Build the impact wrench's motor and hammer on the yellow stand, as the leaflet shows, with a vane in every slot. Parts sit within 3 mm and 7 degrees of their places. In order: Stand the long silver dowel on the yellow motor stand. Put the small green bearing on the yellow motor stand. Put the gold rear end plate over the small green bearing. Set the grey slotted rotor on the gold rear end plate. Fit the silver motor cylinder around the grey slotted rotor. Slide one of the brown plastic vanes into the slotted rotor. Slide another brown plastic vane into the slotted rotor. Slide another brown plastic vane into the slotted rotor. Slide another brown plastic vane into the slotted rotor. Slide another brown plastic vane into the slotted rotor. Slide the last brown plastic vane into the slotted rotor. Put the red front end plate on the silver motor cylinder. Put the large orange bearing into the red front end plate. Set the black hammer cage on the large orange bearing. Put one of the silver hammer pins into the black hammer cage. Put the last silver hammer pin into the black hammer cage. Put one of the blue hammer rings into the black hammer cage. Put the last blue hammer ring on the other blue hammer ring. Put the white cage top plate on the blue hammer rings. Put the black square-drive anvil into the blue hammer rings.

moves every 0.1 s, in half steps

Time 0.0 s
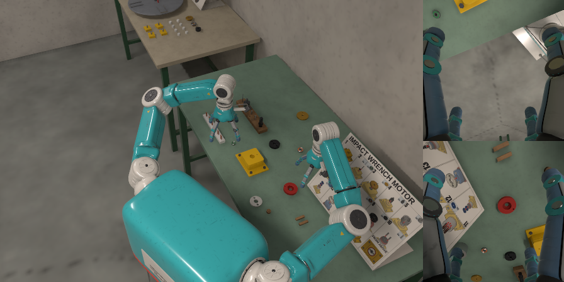C547 R587776472500600500427500568126t500427623i572500623m500572623r428500623e599752407 L505762516500600501573501431126t500573623i573500623m500427623r427500623e440739530

R498496498 L498498498t500499500i499500500m500501500r501500500
R501494492 L494502503500496500500t500491500i491500500m500509500r509500500
R503488481e515484481 L491508508500492500500t500488500i488500500m500512500r512500500e484494501
R509476458e529466456 L481522520500482500500t500489500i489500500m500511500r511500500e465492500
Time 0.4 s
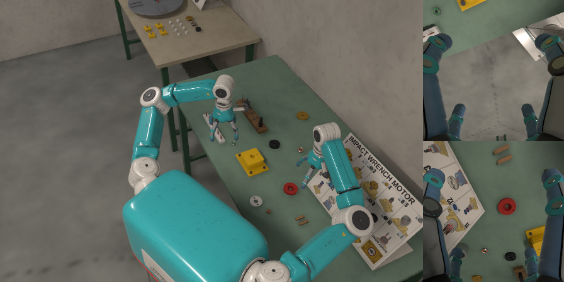C547 R588775470500600500427500568126t500427623i572500623m500572623r428500623e600750405 L503764518500600500576501435112t500563623i563500624m500437624r437500624e439738530

R515462433e539450432 L469536534500470500500t500492500i489500500m500511500r511500500e441486498
R520452413e544436411 L456554548500456500500t500494500i489500500m500511500r511500500e426496496
R521444399e537422396 L447564558502448498500t500495500i489500500m500511500r511500500
R524440390e526414382 L444572562502442500500t500495500i489500500m500511500r511500500
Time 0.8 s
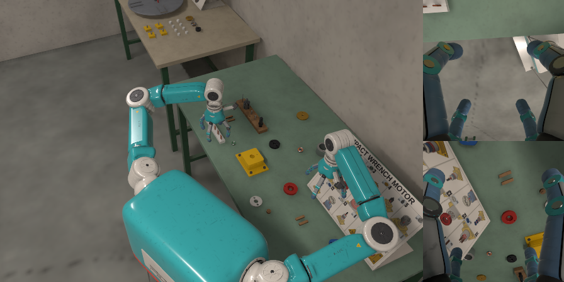C547 R592766453501600500427500568126t500427623i572500623m500572623r428500623e609737387 L495775527500600500591500459094t500556624i552500623m500448623r448500623e425738529

R524440390e512414378 L442574565500442500500t500494500i489500500m500511500r511500500
R524442392e501432386 L446572562500444500500t500492500i489500500m500511500r511500500
R523444397e494452394 L447566558500448500500t500491500i488500500m500512500r512500500
R519450411e491466410 L456554548500456500500t500491500i488500500m500512500r512500500
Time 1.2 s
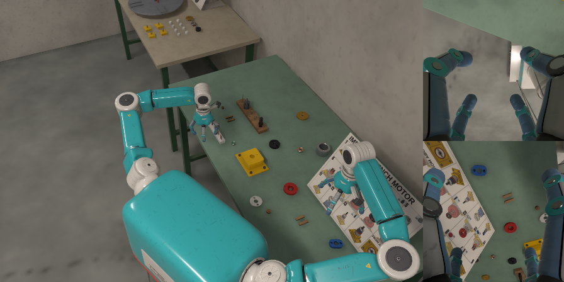C547 R598755430500600500427500568126t500427623i572500623m500572623r428500623e610722362 L484791540500600500600500499074t500547624i540500624m500460624r460500624e413742527

R516460428 L466540538502466500500t500492500i488500500m500512500r512500500
R511470447 L475528529502476500500t500489500i487500500m500513500r513500500e481512495
R508480466500500500500 L485518517500484500500t500488500i487500500m500513500r513500500e489512498
R503486483 L491508508500492500500t500487499i494500499m500506499r506500499
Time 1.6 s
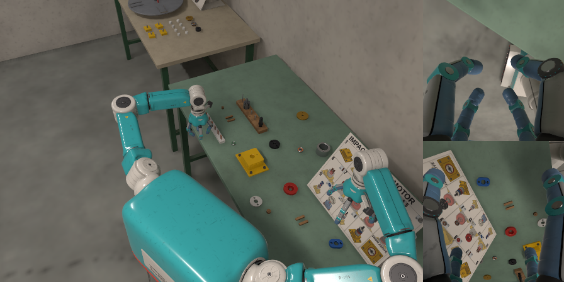C547 R601748418500600500427500568126t500427623i572500623m500572623r428500623e609719351 L478799547500600500598500520044t500533624i524500624m500476624r476500624e409745526

L496500503t500487499i493500499m500507499r507500499
Lt500489499i498500499m500502499r502500499
Lt500493497i486500494m500514494r514500494
Lt500498500i498500500m500502500r502500500
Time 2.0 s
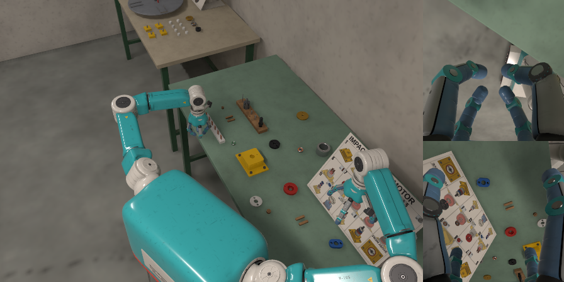C547 R601748418500600500427500568126t500427623i572500623m500572623r428500623e609719350 L478799547500600500598500520023t500521621i516500621m500484621r484500621e409745526

Lt500496499i494500498m500506498r506500498
Lt500486494i484500491m500516491r516500491
R498494498 L499492496t500500501i500500501m500500501r500500501
Lt500493497i489500495m500511495r511500495
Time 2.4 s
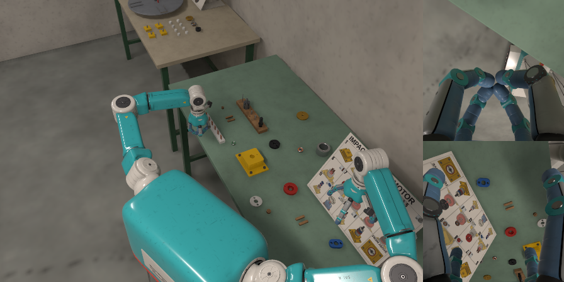C547 R601748418500600500427500568126t500427623i572500623m500572623r428500623e608719350 L478798547500600500598500520010t500515620i509500619m500491619r491500619e409745526

Lt500506505i511500506m500489506r489500506
R500496498 Lt500504503m500491504
Lt500505503
hold
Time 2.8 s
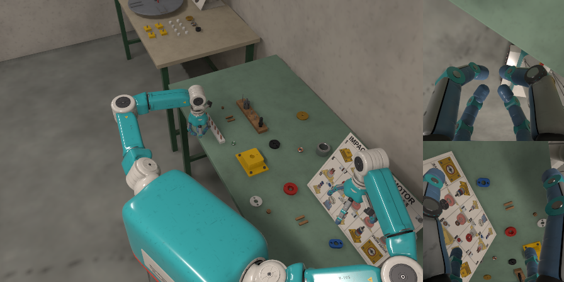C547 R601748418500600500427500568126t500427623i572500623m500572623r428500623e608719350 L478798547500600500598500520021t500518623i517500623m500483623r483500623e409745526

B494500506
B482500515
B470500527
R490492492 L491492493502498498500 B460500538
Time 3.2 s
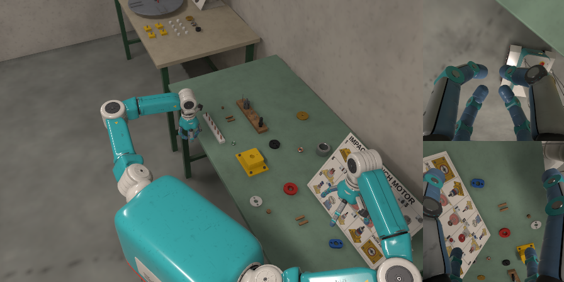C547 R594747416500600500424500565126t500427623i572500623m500572623r428500623e605719349 L465798539500600500597500525023t500519623i518500623m500482623r482500623e400744518

R496496499 B451500550
B443500558
L498498498 B438500565
B437501571
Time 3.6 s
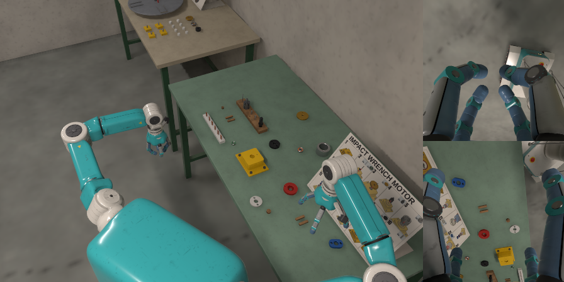C547 R576747411500600500416500554126t500427623i572500623m500572623r428500623e597719346 L432798516500600500593500538023t500519623i518500623m500482623r482500623e371744488

L498498498 B436501576
R500498502 B439501579
B445501577
B453502572
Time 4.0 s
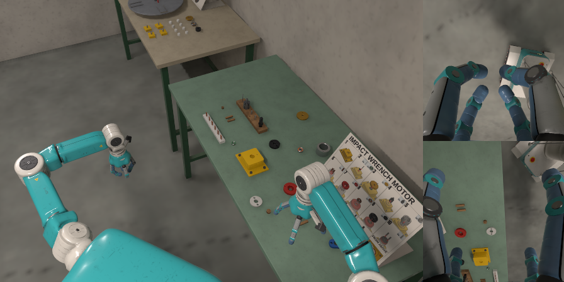C547 R558747404500600500410500543126t500427623i572500623m500572623r428500623e587719342 L401798489500600501587499550023t500519623i518500623m500482623r482500623e344744452

B463503564
B474503554
R502498502 B486504543
L503498504 B498505530
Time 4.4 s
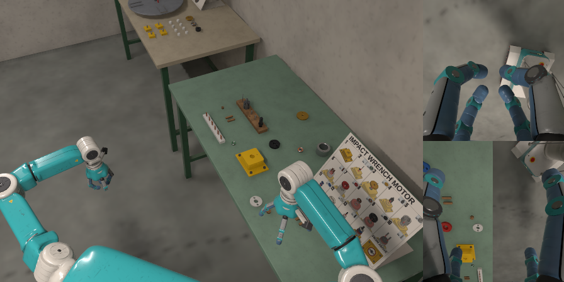C547 R548747406500600500406500533126t500427623i572500623m500572623r428500623e582719346 L384798475500600501581499558023t500519623i518500623m500482623r482500623e329744430

R500498502 B507505518
B515505510
R504498497 L502496502 B523506505
R502498500 L500498502 B530506502
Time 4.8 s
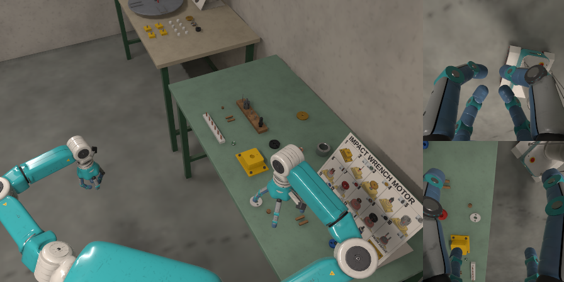C547 R546747422500600500403500526126t500427623i572500623m500572623r428500623e584719363 L376798478500600501577499564023t500519623i518500623m500482623r482500623e325744427

B536506503
B543506507
B549506510
B555506513
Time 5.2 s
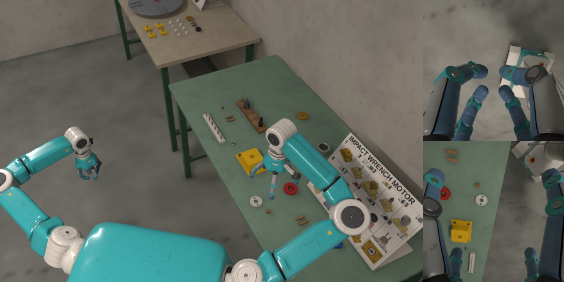C547 R544747444500600500402500519126t500427623i572500623m500572623r428500623e587719391 L372798489500600501572499570023t500519623i518500623m500482623r482500623e324745435

B560506517
B564507520
B567507521
R498498502 B569507522
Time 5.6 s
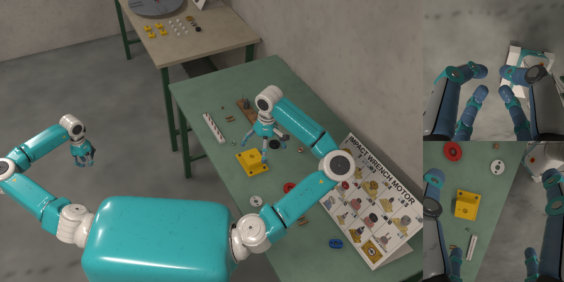C547 R538747487500600500400500506126t500427623i572500623m500572623r428500623e587719434 L361798508500600501562499579023t500519623i518500623m500482623r482500623e321745446

B572508523
L498498500 B572508524
R500496498 B572509524
B570509523
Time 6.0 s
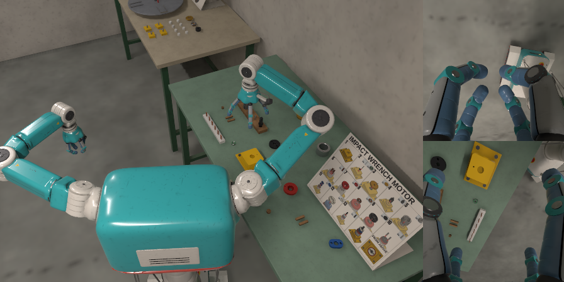C547 R526748529500600500400500492126t500427623i572500623m500572623r428500623e582719483 L348798526500600500551500586023t500519623i518500623m500482623r482500623e317745459

B570510522
B567510520
B563510518
R501496496 L502496498 B559511515
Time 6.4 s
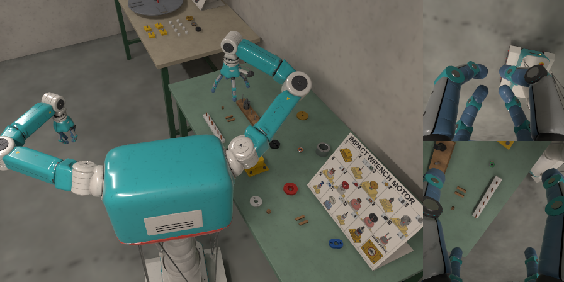C547 R512748562500600500402500481126t500427623i572500623m500572623r428500623e571719528 L335798539500600500541500591023t500519623i518500623m500482623r482500623e311744471

B554511511
B549512509
B543512506
B537513502
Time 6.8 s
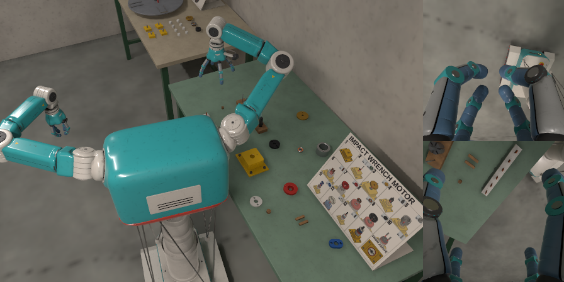C547 R496748592500600500404500471126t500427623i572500623m500572623r428500623e560719560 L323798551500600500532500595023t500519623i518500623m500482623r482500623e306744480

B530514497
B522514493
B514515489
B507515484
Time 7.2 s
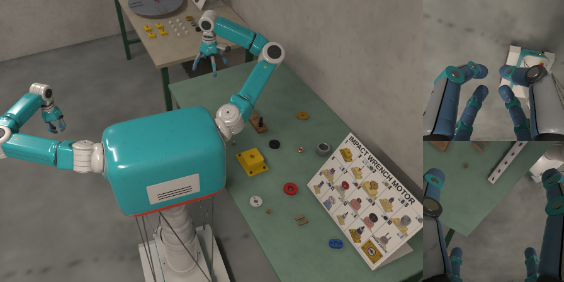C547 R490748602500600500405500468126t500427623i572500623m500572623r428500623e553719576 L318798556500600500528500596023t500519623i518500623m500482623r482500623e303744484

B501515481
B498515482
B497514487
B498513483
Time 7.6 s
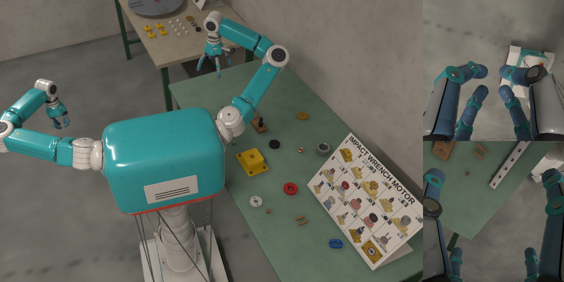C547 R496747600500600500404500473126t500427623i572500623m500572623r428500623e557719571 L321798563500600500534500594023t500519623i518500623m500482623r482500623e302744492

B498512477
B498512469
L502496500 B498510465
R502498498 B498509459
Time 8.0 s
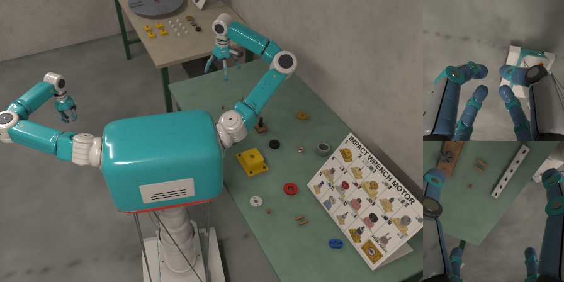C547 R505747594500600500402500483126t500427623i572500623m500572623r428500623e563719561 L328798574500600501542499591023t500519623i518500623m500482623r482500623e303745504

B498508453
L502498500500502500500 B499507447
B499505444
B499503438
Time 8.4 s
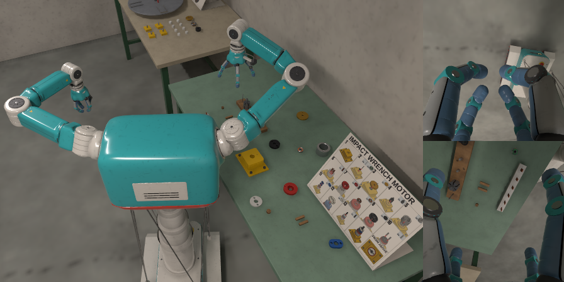C547 R521748583500600500400500499126t500427623i572500623m500572623r428500623e572719542 L343798592500600500557500582023t500519623i518500623m500482623r482500623e306745526

L502496500 B499501433
R502496498 B500499429
B500497425
R502498500 B501495422
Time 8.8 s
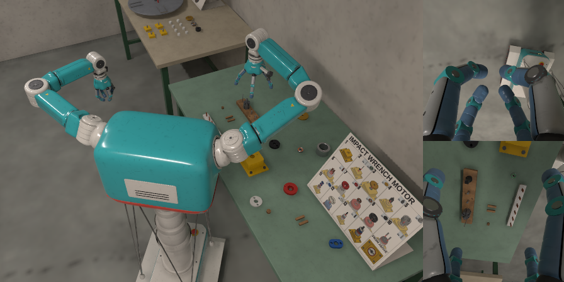C547 R536747567500600500401500517126t500427623i572500623m500572623r428500623e579719515 L363798609500600500571500570023t500519623i518500623m500482623r482500623e316745554

B501493419
L502498500 B501490418
B501488419
B501485418
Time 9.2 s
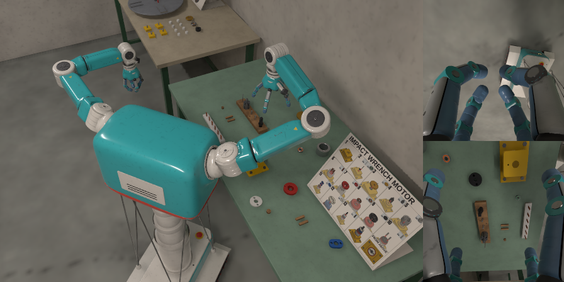C547 R553747540500600500410500544126t500427623i572500623m500572623r428500623e581719482 L398798628500600500588500548023t500519623i518500623m500482623r482500623e335745585

L500496500 B501482418
B501480420
B501477424
B500474426
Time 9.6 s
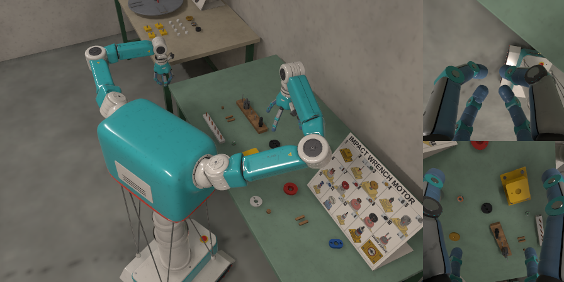C547 R563748513500600500424500565126t500427623i572500623m500572623r428500623e574719449 L435798638500600500597500524023t500519623i518500623m500482623r482500623e363745612

B500472427
R500496498 B500469428
B499466431
B499464438
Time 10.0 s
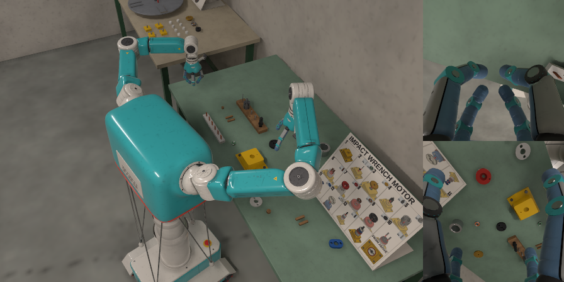C547 R565748486500600500442500582126t500427623i572500623m500572623r428500623e560719421 L472798638500600500600500500023t500519623i518500623m500482623r482500623e396745631

B499461444
B499458452
B498455457
L498498498 B497453462
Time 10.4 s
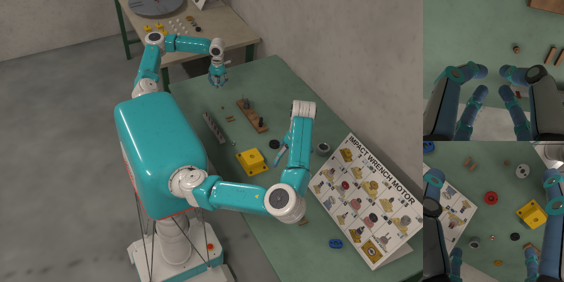C547 R564748466500600500459500591126t500427623i572500623m500572623r428500623e545719402 L500798633500600500598500481023t500519623i518500623m500482623r482500623e426745640

R498496502 B497451464
R498496500 B497450461
B497448464
B498447466
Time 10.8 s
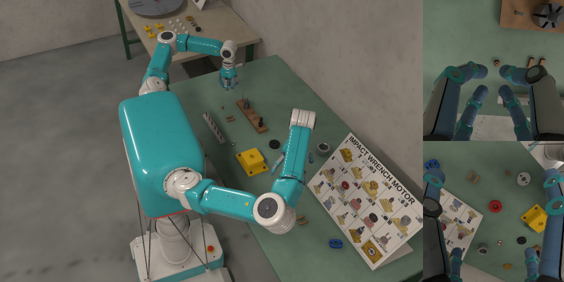C547 R562748458500600500466500594126t500427623i572500623m500572623r428500623e536719394 L511798629500600500596500473023t500519623i518500623m500482623r482500623e439745643

B499446459
L499494496500500500500 B501445466
B503444482
L499498504 B504443491
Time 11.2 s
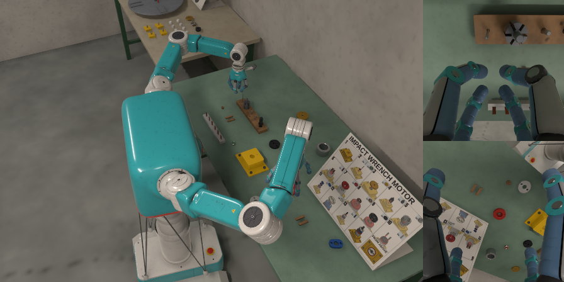C547 R557748448500600500475500597126t500427623i572500623m500572623r428500623e527719387 L523798623500600500594500465023t500519623i518500623m500482623r482500623e453745643

L492496501
hold
R500498500
hold
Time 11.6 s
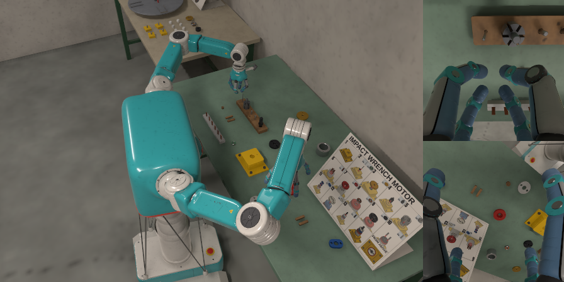C547 R556747447500600500476500597126t500427623i572500623m500572623r428500623e525719386 L524798622500600500593500464023t500519623i518500623m500482623r482500623e454745643

hold
hold
hold
hold
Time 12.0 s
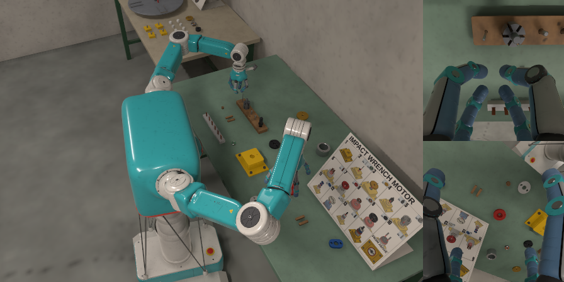C547 R556748447500600500476500597126t500427623i572500623m500572623r428500623e525719386 L524798622500600500593500464023t500519623i518500623m500482623r482500623e454745643

L498496500
L498496500
L500498502 B500500500
L508498509
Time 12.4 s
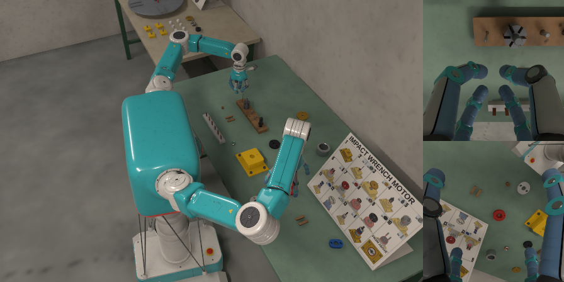C547 R555748445500600500478500598126t500427623i572500623m500572623r428500623e525719386 L526799621500600499592500462023t500519623i518500623m500482623r482500623e454745643

L516496509
R501500508500498500500 L520498531500496500500
R508500511 L525510538500496500500
L516518524
